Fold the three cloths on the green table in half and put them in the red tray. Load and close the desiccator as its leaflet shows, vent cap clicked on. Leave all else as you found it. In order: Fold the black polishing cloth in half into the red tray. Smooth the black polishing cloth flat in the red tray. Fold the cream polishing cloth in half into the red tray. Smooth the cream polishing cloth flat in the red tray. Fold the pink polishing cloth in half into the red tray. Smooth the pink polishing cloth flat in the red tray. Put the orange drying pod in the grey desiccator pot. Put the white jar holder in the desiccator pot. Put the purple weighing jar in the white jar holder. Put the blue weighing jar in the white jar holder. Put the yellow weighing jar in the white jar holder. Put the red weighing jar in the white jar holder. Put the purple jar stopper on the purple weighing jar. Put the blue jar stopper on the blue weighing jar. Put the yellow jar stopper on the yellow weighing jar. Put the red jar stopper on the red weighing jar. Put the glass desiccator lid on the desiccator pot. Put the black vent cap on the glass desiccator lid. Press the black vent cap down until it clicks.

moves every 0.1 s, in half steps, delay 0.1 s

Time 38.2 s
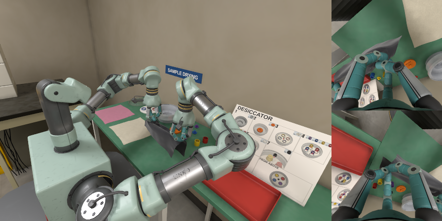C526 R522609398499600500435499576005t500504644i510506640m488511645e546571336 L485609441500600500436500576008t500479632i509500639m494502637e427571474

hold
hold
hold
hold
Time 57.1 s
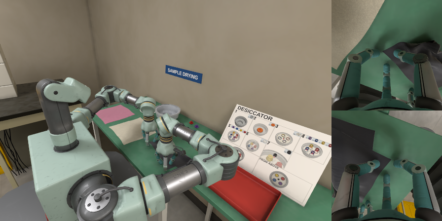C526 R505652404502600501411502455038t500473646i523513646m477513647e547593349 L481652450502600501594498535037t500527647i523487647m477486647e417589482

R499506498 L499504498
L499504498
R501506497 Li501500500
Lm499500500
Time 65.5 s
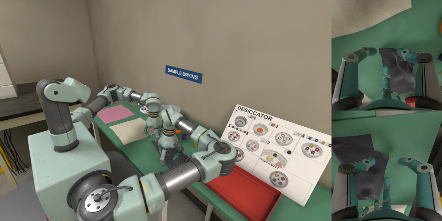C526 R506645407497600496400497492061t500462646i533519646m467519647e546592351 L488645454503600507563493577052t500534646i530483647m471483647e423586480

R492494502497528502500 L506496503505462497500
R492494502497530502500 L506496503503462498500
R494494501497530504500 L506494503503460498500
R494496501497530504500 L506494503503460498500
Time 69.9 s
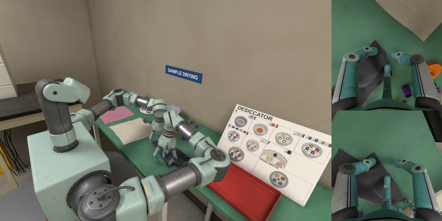C526 R502651412486599494417492556047t500463647i523513647m474516646e545603355 L493652457497599516479484596037t500520646i530486646m475489646e432593478

R500508504i496498500 L499506494t500495500
R501508506i496498500m503497500 L501506493t500495500m500496501
Ri496498500 L501506493t500495500
R503506505t500500501i496498500m503497501 L501506493t500495500
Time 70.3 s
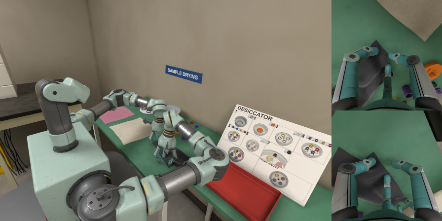C526 R502651413486599493417493556041t500463646i518510647m477515646e544603356 L493652457497599516479484596032t500514647i529488646m474490645e432593478

R503506505i496497500 L500506491t500495500
R504508507i496497500m503497501 Lt500495500
R502508508i496497500m503496500 L501506490t500495500
Ri495498500m504496500 Lt500495500
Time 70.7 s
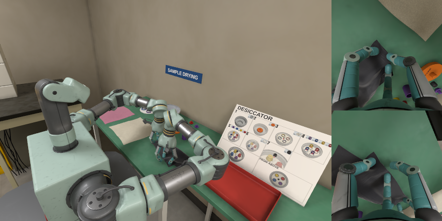C526 R502651413486599493417493556035t500463647i514508647m480513647e544603357 L493652456497599516478484596028t500508647i529488646m475491645e432593477

R504508507i495498500m504496500 Lt500495500
R504506507i495498500m504497500 Lt500495500
R505506509i495497500m504497500 Lt500494496i491500498m509500498
Ri495497500m504497500 Lt500485490i478508492m521507492
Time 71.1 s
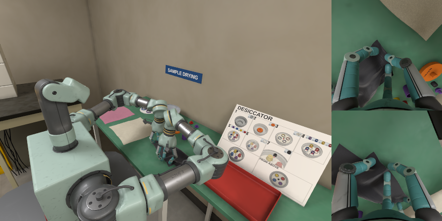C526 R503651414487599492417493556028t500463647i509505647m485510647e543602357 L494652456497599516478484596024t500502647i529488645m475491645e433593477

R503508505i495497500m504497500 Lt500478483i468514484m531513483
Ri495497500m504497500 L500504496i473513485m526512484
Rt500499500i495497500m504496500 L499502498t500486490i483509490m522511486
R499506503i496497499m504497500 L499502498t500492496m516507491
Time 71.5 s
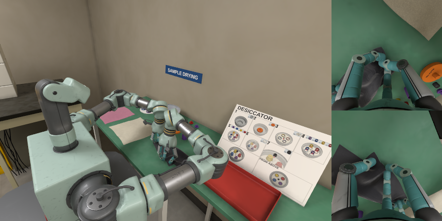C526 R503651415486599492418493556020t500463647i504502648m489507647e543602358 L494653455496599516479484596004t500482632i507498637m495500636e433594477

Rm505497500 L500504500t500499502i489503495m511503495
Rm505496500 L500506500i488503494m513502494
R500506500m506496499 L500506500t500502502i487503494
Rm506496499 L498506501i486503493m514502492
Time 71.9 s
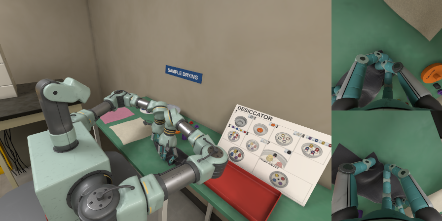C526 R503651415486599493417493556017t500462647i503500648m492505648e543602358 L494654456497599516479484596007t500478631i506501638m496504637e433594477

Rm507496499 Li486503492
L499502498m515502491
Rt500508498i487495492m512493492
Rt500519494i475489482m523486482 Li486503491
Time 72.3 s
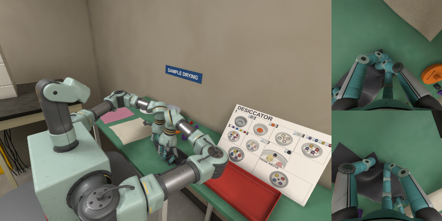C526 R503651416486599494417492555017t500462647i505499648m494504649e543602358 L494654456497599516479484596007t500478631i506501638m496504638e433595478

Rt500528490i466485470m532481470
Rt500523491
Ri489500491m520486480
Rt500505499i502507508m510491491
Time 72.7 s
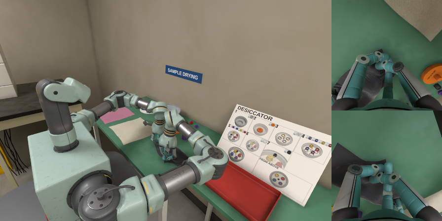C526 R503652415486599493417492555026t500489637i474479619m518493631e543603358 L494654456497599515479484596007t500478631i506502638m496504638e433595477

Rt500488510i527521529m481507517
Rt500495509m481507515
Rt500479511 Lm515502491
Rt500442504
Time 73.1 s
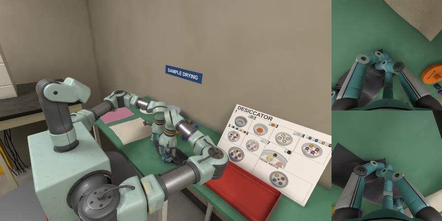C526 R503652415486599494417492555007t500487644i487489637m504503646e543603358 L494654456497599515479484596007t500478631i506502638m496504638e433595478

Rt500441502
Rm500495499
Rt500467498
Rt500481498
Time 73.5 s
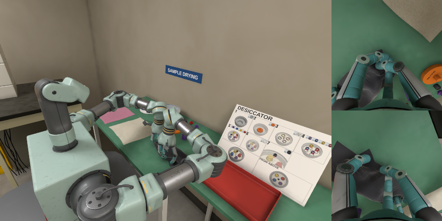C526 R502651416487599493417493555029t500447649i495493642m500506648e543602358 L493655456497599515479484596006t500479632i506502638m496505638e433595477

R508512493t500489498
Rt500496498
Rt500500499
Rt500502499
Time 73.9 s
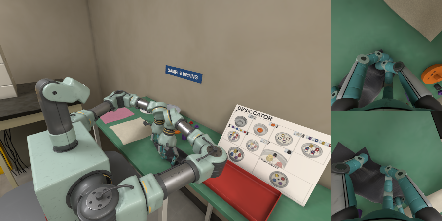C526 R503651416487599493417493555031t500445647i495493642m499506648e543602358 L493655456497599515479484596007t500479632i506502638m496505638e433595477

Rt500502500
Rt500503500
R499504498t500505500
R499502498 L499496498
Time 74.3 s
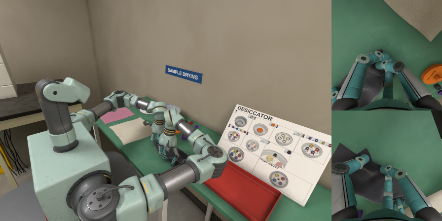C526 R503651415487599493417493556029t500448646i495493643m499506648e543602358 L494655456497599515479484596007t500479632i506502638m496505638e433595477

R499498498t500505501 L499492498
R499492498 L499488498
R497486499t500505500 L499482498
R496480497t500504500 L499478498
R496476497t500504500 L499474498
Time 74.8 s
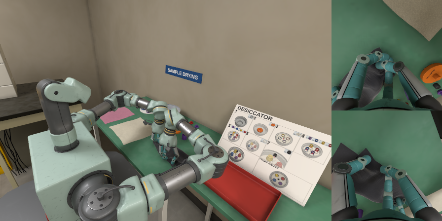C526 R503651415486599493417492555026t500452647i495493643m499506648e543601358 L494653456496599515479484596006t500479632i506502638m496505638e433594477

R498476497t500504500 L499474498
R499476498t500504500 L499476498
R499480498t500505500 L499482498
R499488498t500505500i508509504m497496499
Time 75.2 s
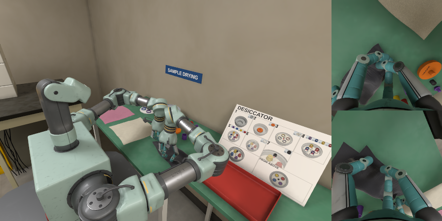C526 R503647415486599493417492555023t500457647i496493643m499506648e543599358 L494649456497599516479484596006t500479632i506502638m496505638e432591477

Rt500505500 Lt500504501
Rt500505500
Rt500505500 Lt500505503i488501494m512500493
Rt500505500 Lt500510507i495497499m505496498
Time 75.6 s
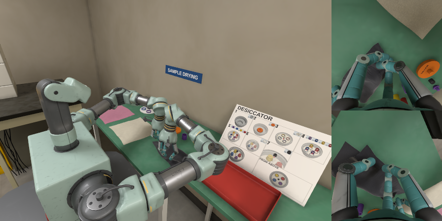C526 R503646415486599493417492555017t500463647i501496644m495507649e543598358 L494648456496599516479484596006t500481632i506502638m496506638e432590477

Rt500505500 Lt500515512i503493503m498492503
Rt500505500 Lt500520514i510489506m491488506
Rt500505500 Lt500518512i510490506m492489506
Rt500505500m503497498
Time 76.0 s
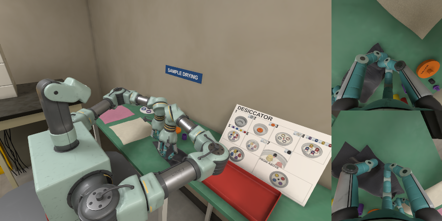C526 R503646415486599493417492555014t500469647i505499646m493505649e543598358 L494648456496599516479484596006t500487637i511498642m491501641e432590477

Rt500505500 Li502497501m499495501
Rt500505500 Lt500506503i499500502m502499502
Rt500505500 Lm502500501
Rt500505500 Lt500503501
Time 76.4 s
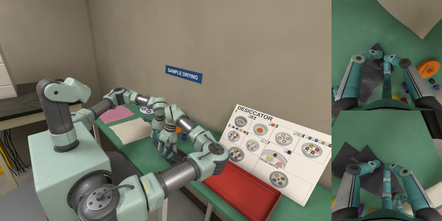C526 R503646415486599493417492555010t500475647i505500647m493505649e543598358 L494648456496599516479484596008t500501646i517491645m486493646e432590477

Rt500505500 Li496502500m504502500
Rt500505500 Li495502500m504502500
Rt500505500 Li495502500m504502500
Rt500505500 Li495502500m505502500
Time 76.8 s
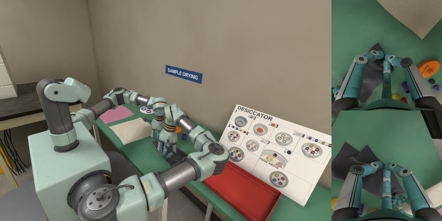C526 R503646415486599493417492555006t500481647i505500647m493504649e543598358 L494648456496599516479484596005t500504647i514493647m489494647e432590477

Rt500506500i500503500m501499498 Lt500501500i495502500m503501500
Rt500496500i512510500m490505498 Lt500513500i504498500m495497500
R501496497t500486500i519514500m482510498 Lt500517500i512493499m487492499
R503496496499502498500t500479500i523515500m478513499 L501496497t500524499i519489499m481488499
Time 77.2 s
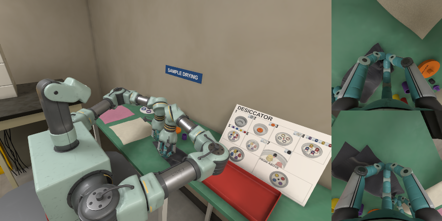C526 R503646415486599493417492555005t500486647i507503647m492505648e543598358 L494648456496599516479484596004t500507647i510494647m490495647e432590477

R504496495501504497500 Lt500521500i517490500m483489500
R506498494500504496500 L501494497500498500500t500514499
R509498495500506496500 L500496496m494497500
R510498494499506494500m498501500 L502494495
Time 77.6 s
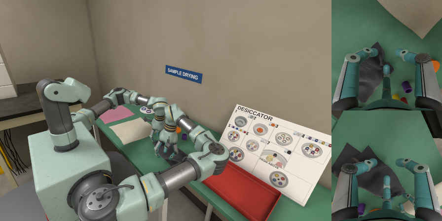C526 R504645415487599494418493557051t500466647i529517647m472517647e543598357 L494648456496599516479484596049t500533647i528484647m472483647e433590477

R513498495499506494500 L503496496500498500500
R512498493499506494500 L504494495
R512496493500506496500 L503496496500496500500
R510496494500506496500 L503494496
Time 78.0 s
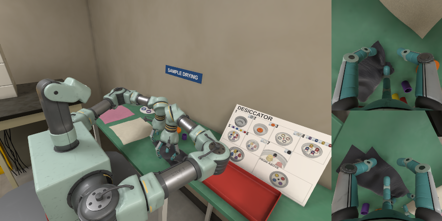C526 R506646414490599493420496560054t500465647i530517647m470518647e544597357 L494648456496599515477484596053t500535646i530483647m470483647e433590477

R510496494500506496500 L503496496499496498500
R510498494499506494500 L503494496
R512498493499508494500 L503496496
R512498493499508494500 L503496496500498500500
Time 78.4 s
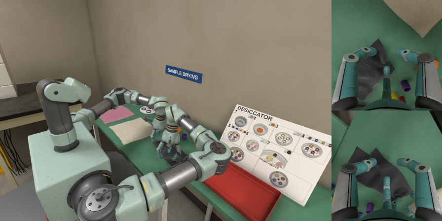C526 R508645414493599493422499563054t500465647i530517647m470518647e544596356 L495647455496599515475485596054t500535646i530483647m470483647e434590476

R512498493499506494500 L502496495
R510498494499506494500 L502494495500498500500
R510496494499506494500 L503494496500498500500
R510496494500506496500 L503494496
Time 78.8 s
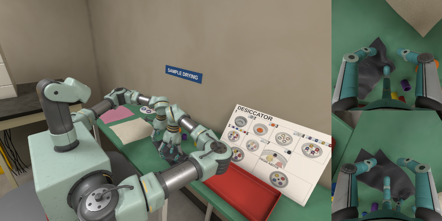C526 R511645413496600492425502566054t500465647i530517647m470518647e544595355 L496647455496599515474485595054t500535646i530483647m470483647e434590476

R512496493500506496500 L503496496500496500500
R512498493500506496500 L503496496
R512498493499508494500 L503494496
R510498494499508494500 L503494496500498500500
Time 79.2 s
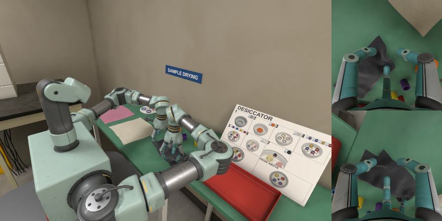C526 R513645412499600492428505569054t500465647i530517647m470518647e545594354 L496646454496599514472485595054t500535646i530483647m470483647e435590476

R510498494499506494500
R510496494499506494500 L503496496499498498500
R510496494499506494500 L503496496499498498500
R510496494499506494500 L503496496
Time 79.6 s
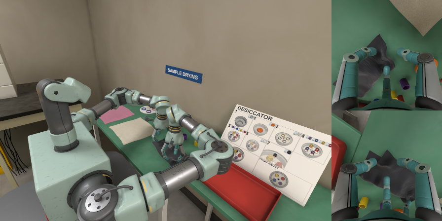C526 R515645411502600491431508572054t500465647i530517647m470518647e545593354 L497646454496599514472485595054t500535646i530483647m470483647e436589475

R511498496500506496500 L500496496500498500500
R513498495500506496500 L500496496500498500500
R512498493499508494500 L503496496500496500500
R510498494499508494500
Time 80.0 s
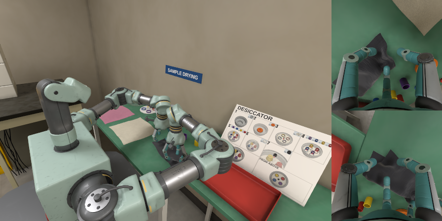C526 R518645410505599490434511574054t500465647i530517647m470518647e545592353 L497646454496599514470486594054t500535646i530483647m470483647e436590475

R510502494499506494500 L503498496
R509508495500504496500 L501504497500498500500
R504516495 L501514497
R501520497 L501518497
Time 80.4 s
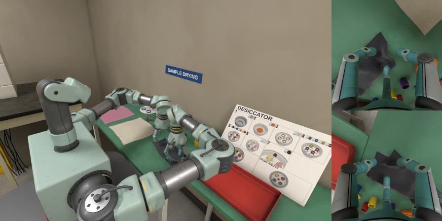C526 R520646410508599489437514577054t500465647i530517647m470518647e545591353 L498646453496599513469486594054t500535646i530483647m470483647e437590475

R499518498 L501518497
R499512498 L499512498
R499508498 L498508497
hold
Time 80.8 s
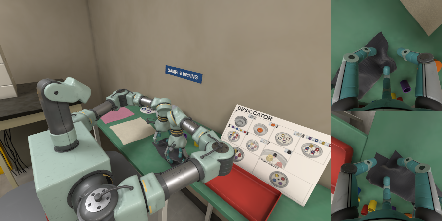C526 R520649410508599489438514577054t500465647i530517647m470518647e545593353 L498649453496599513468486594054t500535646i530483647m470483647e437592475

L499500498
hold
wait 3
R498500497 L497500499
R498504497 L497502499
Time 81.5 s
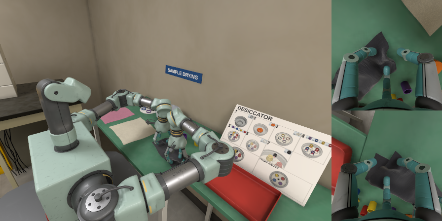C526 R520650410509599489438514577054t500465647i530517647m470518647e546594353 L498650453496599513468486594054t500535646i530483647m470483647e437593475

R501506497 L497504499
R501506497 L499504498
R501504497 L499504498
R499504498
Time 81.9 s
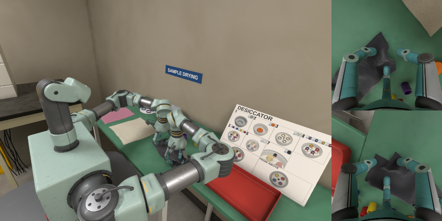C526 R521651409508599489438514577054t500465647i530518647m470518647e546595352 L498651453496599513468486594054t500535646i530483647m470483647e437593475

R499506498 L497502499
hold
R501504497 Lm500499500
Li501499499
hold
L499502498i501499500
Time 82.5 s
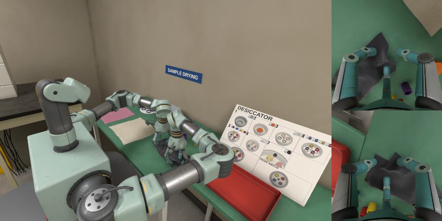C526 R520651409508599490438513577054t500465647i530517646m470517646e546595352 L498651453496599513468486594054t500535646i530483646m470483646e437594475

hold
Rt500505500i496498500m504498501 Lt500496501i497502501m504502501
R499504498m504498500
R497504499t500505500 L500502496t500495500i496502500
Rt500505500i495498500m505497500 Lt500494500i495502500m505502500
R498504501t500505500i495498500 L500504496t500494500i495502500m505503500
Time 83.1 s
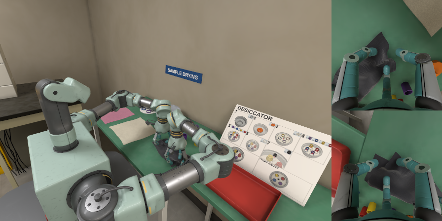C526 R520651410508599490438513577049t500470647i529516647m471516647e546595352 L498651453496599513468486594048t500531647i529484647m472484647e437594475

R498504501t500505500m504498500 Lt500495500i495502500m505502500
R498504501t500505500i495498500m505498500 L499502494t500494500i495502500m505502500
R498504501t500505500i498501500m505498500 Lt500494500i495502500m505502500
R498504501t500505500m505498500 L499502494t500494500i495502500m505502500
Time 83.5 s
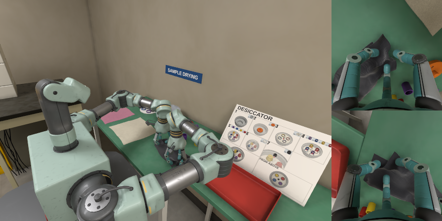C526 R520651410508599489438513577040t500476647i529514647m475513647e545595353 L498651453496599513468486594037t500524647i524487647m475487647e437594475

R497504504t500505500i499502500m505498500 L500502496t500494500i495502500m505502500
Rt500505500m505498500 L501502493t500494500i495502500m505502500
R497504502t500505500m505498500 Lt500494500i495502500m505502500
R497504502t500505500m505499500 L499502494t500494500i495502500m505502500
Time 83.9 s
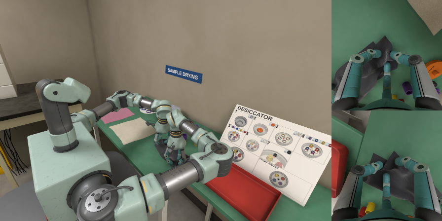C526 R520652410508599489438513577033t500482647i529512646m479511646e545595354 L499651452496599513468486594025t500517647i519489647m480490647e438594475

R497504502t500505500m505499500 L500504496t500494500i495502500m505501500
R495504503t500505500m505499500 L500504496t500494500i495502500m505502500
Rt500505500m504499500 L500504496t500494500i495502500m505502500
R496504505t500505500m504498500 L500504496t500494500i495502500m505502500
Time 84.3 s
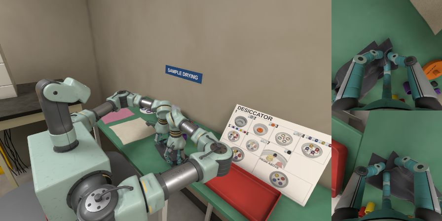C526 R519652411508599489438514577025t500488647i529511646m484508646e545595354 L499651451496599513468486594013t500510647i515492647m484492647e438594475

Rt500505500m504499501 L499506494t500494500i495502500m506502500
R496504505t500505500m504499501 L499506494t500493499i494502500
R495504503t500506500m505499500 L499506494i494502499m506502499
Rt500506500m506499500 Lt500493497i494502498m506501498
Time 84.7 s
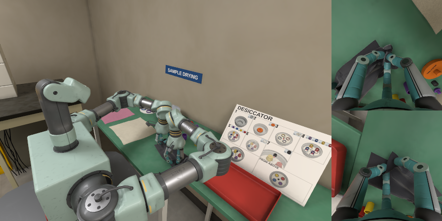C526 R519652411508599489438514577018t500494647i528511646m487505647e545595355 L499651451496599514468486594006t500506649i512494648m487495647e439594474

Rt500503498i498504500m503501499 L500506496t500488494i488505494m512505494
Rt500508496i492499499m510497496 L500504496t500484491i483508490m517507491
R496504500t500512493i486495496m515494492 Lt500483491m517508490
Rt500515492i484494495m518492491 Lt500484491i483509490
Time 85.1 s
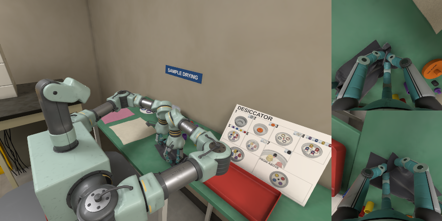C526 R519652412509599489438514577017t500495648i527512646m487505647e544595355 L499651450496599514468486594005t500505649i511494648m488495647e439594474

hold
R497504499500500500500 L498504497
hold
Rm518491491
